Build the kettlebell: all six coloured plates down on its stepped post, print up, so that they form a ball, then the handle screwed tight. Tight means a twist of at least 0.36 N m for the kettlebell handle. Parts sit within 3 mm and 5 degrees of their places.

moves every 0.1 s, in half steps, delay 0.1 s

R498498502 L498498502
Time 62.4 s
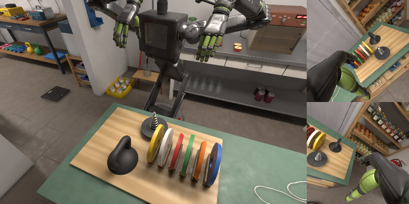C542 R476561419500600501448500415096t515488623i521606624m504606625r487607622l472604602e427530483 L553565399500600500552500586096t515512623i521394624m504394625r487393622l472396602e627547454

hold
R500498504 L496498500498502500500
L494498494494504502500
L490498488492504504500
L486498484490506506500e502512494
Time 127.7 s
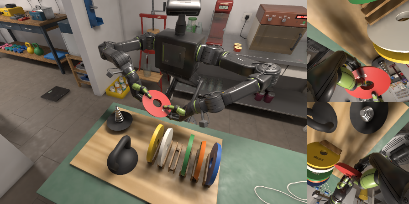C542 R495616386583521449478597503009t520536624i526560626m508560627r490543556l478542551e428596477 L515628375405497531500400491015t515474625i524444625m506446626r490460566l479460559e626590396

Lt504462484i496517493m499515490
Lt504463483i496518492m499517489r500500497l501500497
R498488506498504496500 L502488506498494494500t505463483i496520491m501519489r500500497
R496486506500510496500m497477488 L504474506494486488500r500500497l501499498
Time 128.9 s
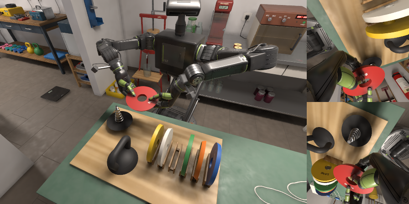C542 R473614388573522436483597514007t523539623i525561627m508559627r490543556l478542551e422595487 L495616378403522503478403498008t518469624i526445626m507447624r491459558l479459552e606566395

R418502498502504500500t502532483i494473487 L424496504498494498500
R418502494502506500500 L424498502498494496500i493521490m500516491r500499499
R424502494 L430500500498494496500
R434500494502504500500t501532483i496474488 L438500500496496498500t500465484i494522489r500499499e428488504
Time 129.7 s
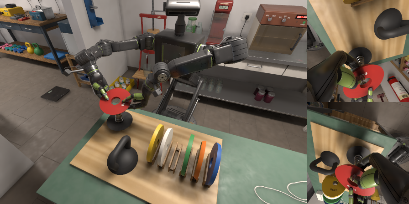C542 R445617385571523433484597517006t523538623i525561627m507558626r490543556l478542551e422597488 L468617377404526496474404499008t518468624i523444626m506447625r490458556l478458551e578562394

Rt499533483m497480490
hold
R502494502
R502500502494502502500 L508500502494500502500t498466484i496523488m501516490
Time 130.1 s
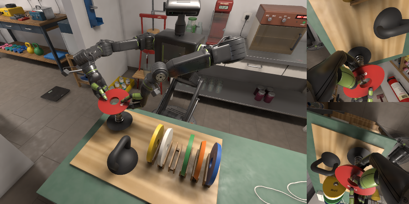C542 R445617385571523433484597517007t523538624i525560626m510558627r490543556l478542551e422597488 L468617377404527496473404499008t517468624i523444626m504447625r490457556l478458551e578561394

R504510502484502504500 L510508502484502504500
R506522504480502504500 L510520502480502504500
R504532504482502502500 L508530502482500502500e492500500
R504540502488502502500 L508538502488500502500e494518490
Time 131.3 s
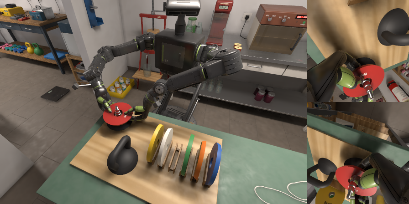C542 R446640384569516430481598503006t521538623i518560626m508558627r490543556l478542551e420611495 L469640376403524492475404513008t516468624i522444626m505447625r490457556l478458551e576573390

Rt499532483m496479488 L504502504
R504498502
hold
R502494502500500500500
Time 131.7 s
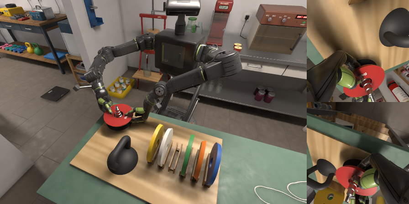C542 R446641384569516430480598503006t520538623i518560626m508558627r490543556l478542551e420611494 L469641377403524493475404513008t515468624i522444626m505447625r490457556l478458551e576573389

hold
hold
Rt499533483m497478488
hold
R504498502t499517493i503486495m499488495 L502498502t497482494i499512495m500508496
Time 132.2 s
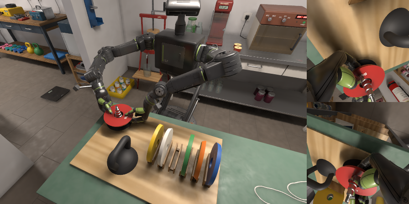C542 R445641384569516430480598503006t519538623i517560626m506558627r490543556l478542551e420611494 L469641377403524493475404512008t515468624i522444626m505447625r490457556l478458551e576573389

R506500502t501500500i501500500m501499500 Lt501500500i500501500m500501500
Rt501498500i500502500m501502500 L504496502t500502500i499498500m500498500
Rt501497500i499502500m501502499 Lt500504500i499498499m500499499
R504502500i499501500
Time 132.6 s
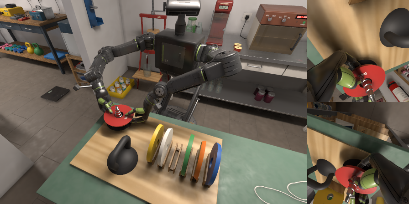C542 R446640384569516430480598503011t520536624i519564627m507562628r490543556l478542551e420611494 L469641377403524493475404513014t516469624i522438627m505443626r490457556l478458551e576573389

R504504500500500498500t500499500i499499499 Lt500501500
R500506504i499497499 L506498502t500499500i499507498
R492506512i499496498m501500498 L516498502i499509498e518506496
R486510518i499496498 L526502502i499510498e528514492
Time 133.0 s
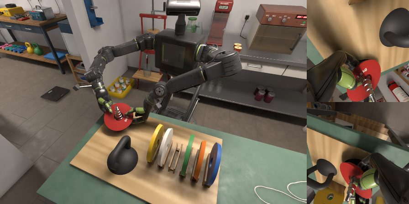C542 R446640385569516430480598503014t520535624i518566627m507562628r490543556l478542551e420611495 L470641377403524493475404513018t516471624i522434627m505443626r490457556l478458551e577574389

R482514522i499496499 L528504502i499511498e530518492
R482516522 L524506502i499511497
R480518522i499497499 L524508502
R478518522m501504500 L524506502i500510497
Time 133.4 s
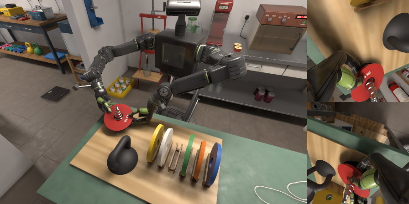C542 R443642388569516430481598503011t520535624i518563626m507559626r490543556l478542551e419612498 L475643377403524493475404513014t516471624i521440626m505443625r490457556l478458551e582577388

R478520524m501505501 L524506504
R476510530i500499500m501506501 L528498506i500501500
R478482534t495499500i503499500m499499499r500497510l501497509 L538480510t500499500i501495501m500497500r500502503l500501503
R484446538t496503499i506499499m498492497r500497509l501497508 L540446516t499498500i502493501m501496500r500503504
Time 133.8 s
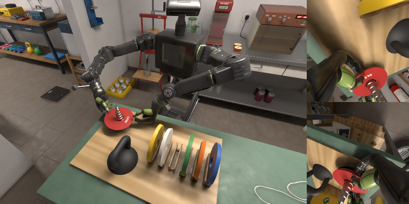C542 R438645393569516430481598504015t520535624i518561625m508568628r490543556l478542551e417613504 L480643378403524493475404513011t516470624i522446624m505443625r490457556l478458551e589576388

R498412540t497506498i505499499m498491497r500499505l501499504 L536414524t499497500i502494501r500502507l501502506
R520400532494496504500t499507498i502498499r500501498l500501498 L538394514498500494500l500501503e546448524
R546412516486488514500t499498501i500501501m501501501r500500502l500500501 L550394494496502484500r500500504l500500503e548450528
R572434494478482522500t500501500i499499500m501500500r500500501l500500501 L562402468494504474500t500499500l500500502e546460528
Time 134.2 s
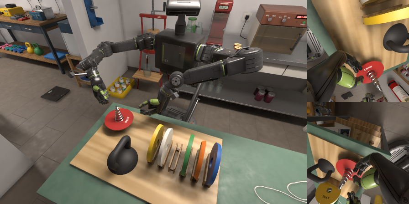C542 R439626400570515430478598499003t516540622i524559624m505557624r490541563l479540557e415605509 L489625381404527492472405514013t515468624i524440625m506439625r490460563l478460556e600566393

R594458476470476528500t500494502i500501501m501503501r500500502l500500502 L574416446492504468500r500500502
R608476464466472532500m500503501r500500502l500500501 L580428432490504462500l500500501
R614488458464472534500 L582440426488504458500l500500501
R616496456462472534500r500500501e516500444 L580450422488504458500
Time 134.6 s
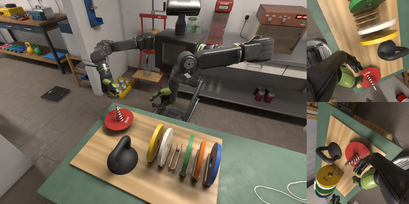C542 R460619394579517441460588473011t515534624i524561625m506560625r490540566l478540559e417605501 L506609369413549493450416521013t515467624i524439625m506439625r490460566l478460558e607561397

R618500456462472534500 L580458420488504458500
R616500456462472534500 L580468422488504458500e484478508
R616502456462472534500 L580476422488504458500e480480506
R616504456462472534500 L580486420488504458500l501501501e478490500
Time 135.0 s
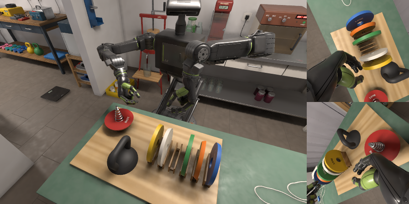C542 R486619385585523453450563441012t515534624i524561625m506561625r490540566l478540559e423605487 L524602352432572491429436529013t515467624i524439625m506439625r490460566l478460559e605557399

R616504456462472534500 L578498420486504458500e478508490
R616504456464472534500 L578510422486502458500e478514486
R616506456464472536500 L578522422488502458500
R608506458464474532500 L572524428488504460500e480522482
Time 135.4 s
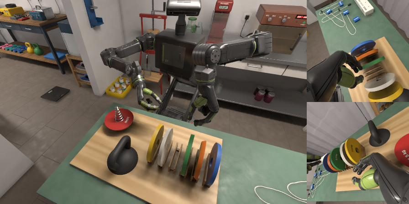C542 R512620375587534465454531416012t515534624i524561625m506561625r490540566l478540559e435607469 L543603335456589486414463536013t515467624i524439625m506439625r490460566l479461560e601559397

R592506464468478528500 L564522438488504464500e484524482
R572504472476484522500 L550518450490502472500
R552500480482488516500 L534512466494502478500
R528500490488494510500 L520506482496500486500
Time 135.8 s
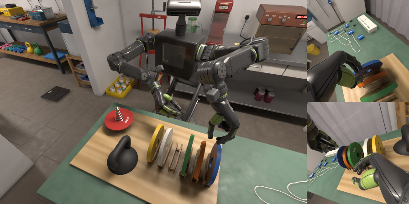C542 R531622368585544471466504406012t515534624i524561625m506561625r490540566l478540559e446607459 L556609322477596481409486540013t515467624i524439625m506439625r490460566l479461560e598562395

R510500498 Le498512494
hold
hold
L500498502
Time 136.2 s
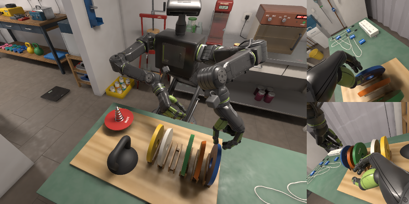C542 R534623367584546470467499406012t515534624i524561625m506561625r490540566l478540559e447608459 L558609320481596480409491540013t515467624i524439625m506439625r490460566l479461560e598564394

L500508498t500504500i500496500m500496500
L502524494
L504538490t500503500
L502546488e502532486
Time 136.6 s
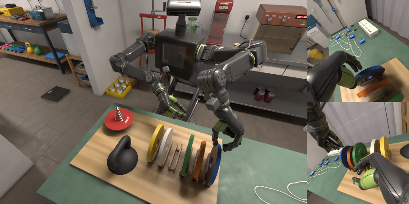C542 R533623367584546470467499406012t515534624i524561625m506561625r490540566l478540559e447608459 L559613319482596480409491539020t515470624i524436625m506436625r490460566l479461560e598566393

L498544490e500534486
L496536492
L496522496
L498508502
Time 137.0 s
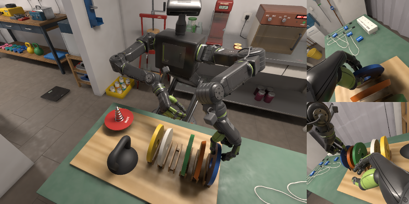C542 R534623367584546470467499406012t515534624i524561625m506561625r490540566l478540559e447608459 L559623316482596480409491539020t515471624i524435625m506435625r490460566l479461560e597571390

hold
hold
L500496502
Rt500488500i500511500m500512500 Lt500495500i500504500m500505500
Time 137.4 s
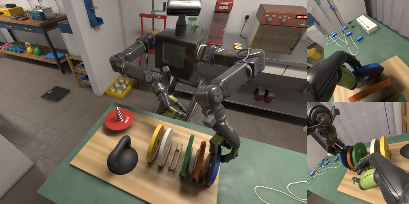C542 R533623367584546470467499406012t515534624i524561625m506561625r490540566l478540559e447608459 L559623316482596480409491539020t515471624i524435625m506435625r490460566l479461560e598571390

Rt500482500i500517500m500518500
Lt500495500i500504500m500505500
Lt500501500i500505500m500505500
Lt500501500m501500500
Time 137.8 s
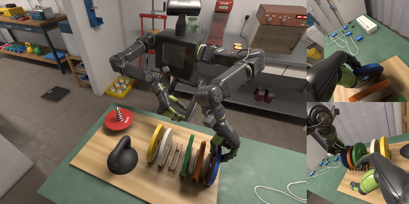C542 R533623367584546470467499406046t515517624i524577625m506578626r490540566l478540559e447608459 L558623316482596480409491539012t515468625i524440625m506441626r490460566l479461560e598571390

Ri500501500 Lt500498500i500500499m500501500
Lt502483495i499505498m500506497r500500499l500499499
Lt504470487i498512495m499513493r500500497l500500497
Lt505463481i497517493m499518490l501500497
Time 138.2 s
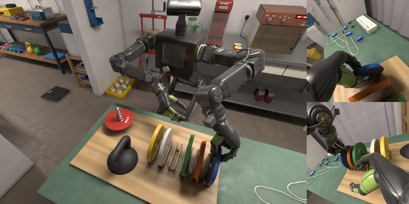C542 R533623367584546470467499406048t515515624i524578625m506579626r490540566l478540559e447608459 L558623316482596480409491539009t515465624i524442625m506442625r490460565l479461558e598571390

Lr500500497l501500497
L504494508i496517493r500500497l501499497
L508490520t504465482r500500497
L514486534502500500500r500500497l500500498
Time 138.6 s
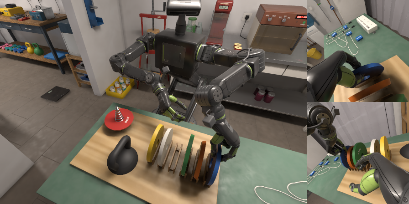C542 R533623367584546470467499406048t515515624i524578625m506579626r490540566l478540559e447608459 L559623317482596480409491540008t517465624i523442625m510442625r490460561l479460555e599571391

L518484546r500499497l500500498
L520486550502500500500
L520492550504500498500
L520496548t502465482m495518490r499499498l500499499
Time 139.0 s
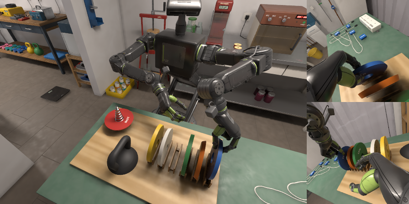C542 R534623367584546470467499406048t515515624i524578625m506579626r490540566l478540559e447608459 L562622326482596481409491539008t517465624i523442625m510442625r490459558l479460553e607570393

L518500548504500498500
L518504548
L518508546504500500500r500499499l500499499
L518510546506500498500
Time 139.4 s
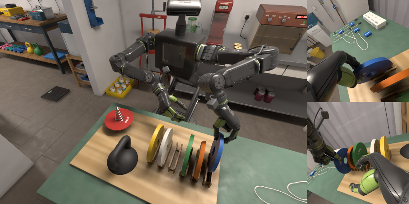C542 R534623367584546470467499406048t515515624i524578625m506579626r490540566l478540559e447608459 L566623335483597482408491539008t516465624i523442625m508442625r490458556l478459552e614571396

L520512552506500496500
L522510562502498486500
L520506570496496474500e498488504
L520496576496498470500
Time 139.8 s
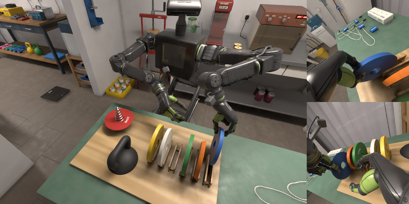C542 R534623367584546470467499406048t515515624i524578625m506579626r490540566l478540559e447608459 L571628347493598483407500538008t516465624i523442625m508442625r490458556l478458551e618571397

L524488578500504476500
R502498504 L526490562506518482500
R508504500 L524488532512538486500t502467483m497519489r500499500
R512510496 L522490508516554488500
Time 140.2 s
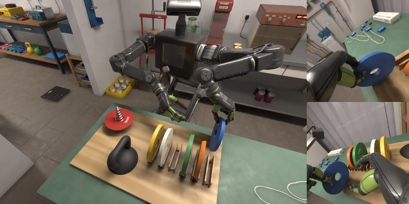C542 R534623367584546470467499406048t515515624i524578625m506579626r490540566l478540559e447608458 L576627359505599486415511551008t518464624i523440626m508442625r490457556l478458551e624571400

R512512494 L518492496514558488500
R516514496 L512494494512558486500
R518516494 L510494492510560484500
R520518492500500500500 L508494488508562484500t497468484i497520491e544542522
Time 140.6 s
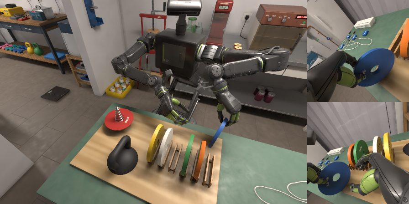C542 R538627365584546470467499406048t515515624i524578625m506579626r490540566l478540559e451611457 L580627358510599493446511584008t520464624i523440626m509443625r490457556l478458551e634577405

R524520492 L508494488508560484500e542554520
R522520492 L508496488506560482500
R522518492 L506498486502560482500
R520514492 L504496486500560482500
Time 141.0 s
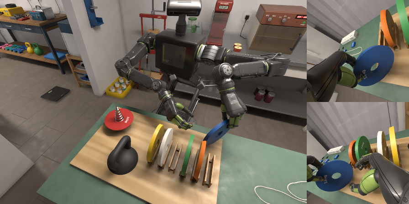C542 R543632362584546471467499405048t515515624i524578625m506579626r490540566l478540559e456614454 L582627354519598492489510599008t520464624i522440626m509443625r490457556l478458551e642587409

R518512494 L504496488500556484500t495468484
R512508496 L504496490498548486500
R508504498 L502496490496540488500
R506502500 L502496492496532490500
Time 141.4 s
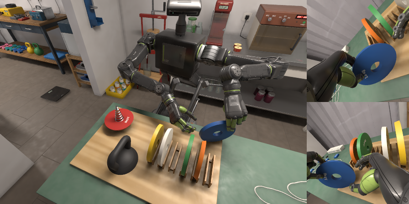C542 R546634361584546471467499405048t515515624i524578625m506579626r490540566l478540559e459616453 L583628351524596484526510596008t520464624i522440626m509442625r490457556l478458551e646593414

R504500502 L502496494496526492500
R502498502 L502496496498518494500t494468484
L500494500
L500494502498502500500
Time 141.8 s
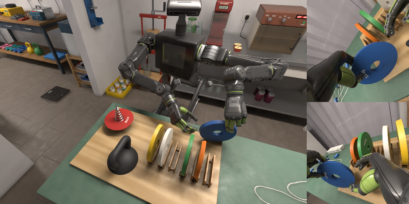C542 R546635361584546471467499405048t515515624i524578625m506579626r490540566l478540559e460616453 L583628350526595480539509592008t519464624i522440626m510442625r490457556l478458551e648595415

Lt493468484i499519492m495519488
hold
R504500496502496500500 Li498518493
R510504484504492500500 Li496515494
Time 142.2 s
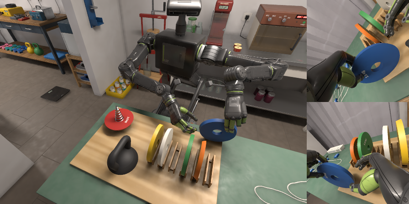C542 R547635360584546472468500405048t515515624i524578625m506579626r490540566l478540559e461615452 L583628350525595479539510591008t516465624i526442625m509442625r490457556l478458551e648595415

R520508478502492498500 Li496512495
R528512482502494498500
R536518490 Lt500466483
R542518496
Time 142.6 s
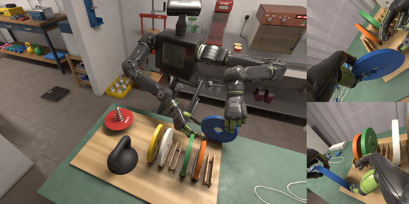C542 R551638356586546476473502404049t512514624i524578625m506577625r490540566l478540559e467612449 L583628350525594479539510591007t512465624i525443625m509442625r490457556l478458551e648595416

R546520496 L498496502
R542514496t505504501 Lt506467484m496521488
R530510500500500500500t507507501
R520504502t508510501 Lt512468485
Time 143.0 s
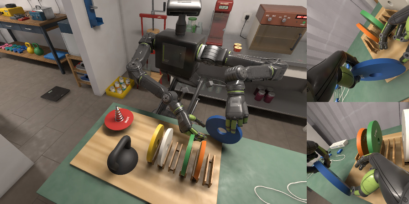C542 R558641355586546478474502404055t509509624i524578625m506578626r490540566l478540559e473614448 L584627349525594478539511591006t505463623i525445624m508441625r490457556l478458551e648595416

Rt510511500 Lt514468485
Rt511510500
R508492502t513510500 Lt515467485
Rt514510500
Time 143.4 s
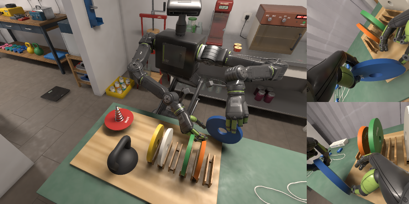C542 R558642355586547478474502404051t509513624i524578625m506579626r490540566l478540559e473614447 L584627349526594478539511591006t506464623i525445624m507441625r490457556l478458551e648595416

Rt515510500 Lt516467484m498522488
Rt516510499
Rt517510499 Lt518466484i497510496
R506488504t517508499 Lt519466483m501520489
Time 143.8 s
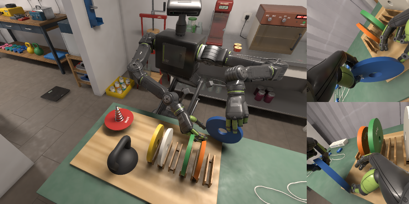C542 R558643355585547478474502404046t510518624i524578625m506579626r490540566l478540559e473614447 L584627349526594478539510591007t506464623i525444624m504441625r490457556l478458551e648595416

R498482506t518506500
R486474510t518504500 Lt520466483i497512495m502519490
R474474514t511499500
R462476514t505494500
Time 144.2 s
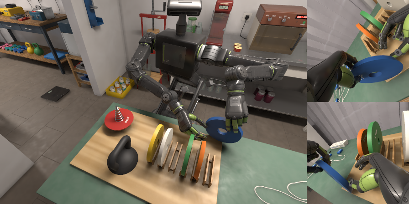C542 R555639356586546477473502404038t528525623i524578625m506579626r490540566l478540559e469613448 L583627350525594479540510591007t507464623i524444625m502440625r490457556l478458551e648595415

R460476512t499493501 Lt520466483i497513494
R464480512t491493501 Li496516493
R472484510t488495501 Lt514468484i496520491
R484488508t490497500 Lt509469485i496522491
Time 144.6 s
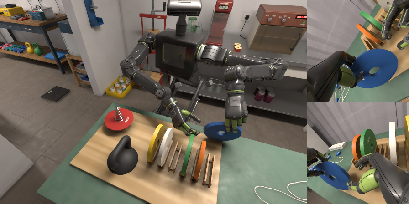C542 R547635358586546477473502404046t521517624i524578625m506579626r490540566l478540559e462611451 L583627350526594479539510591008t517463623i524439626m502441625r490457556l478458551e648595415

Rt494498500
R498496504
hold
Lt507469485
R506500502
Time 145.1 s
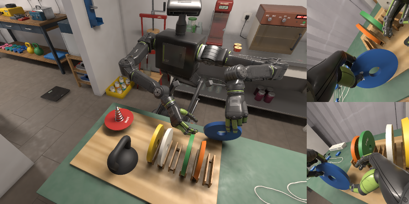C542 R546635359586546477473502404048t515515624i524578625m506579626r490540566l478540559e461610451 L583627349526594479539510591008t516463623i524439626m502441625r490457556l478458551e648595415

R518506500500502500500
R532512500502502500500
R542516500504502498500
R544518498
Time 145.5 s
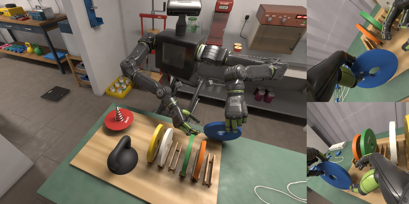C542 R551637358586546477472503404048t515515624i524578625m506579626r490540566l478540559e466613449 L583627349526594479539510591008t516463623i524439626m502441625r490457556l478458551e648595415

R544518498502502500500
R542518498 Lt506470485i496522490m503519489
R542518498
R538518498
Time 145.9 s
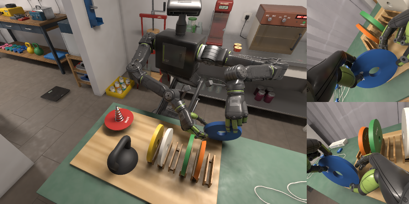C542 R561641357586546477471505404048t515515624i524578625m506579626r490540566l478540559e475617448 L583627349526594479539510591008t516463623i527440626m500441625r490457556l478458551e648595415

R530514498
R518508500
R506500502
Lt504468485i492521490
